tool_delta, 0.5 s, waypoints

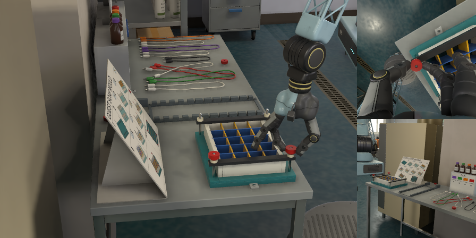R 306 749 1331, -4 100 2, -91 -5 41, 25, tips 0 -26 176, 30 96 176, 0 23 178, -30 95 177. Base. Camera 1736, -1 44 90, 100 2 0

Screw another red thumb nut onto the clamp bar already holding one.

R496500500500493627486t500514495i500500500m500479492r500500500 B500500500
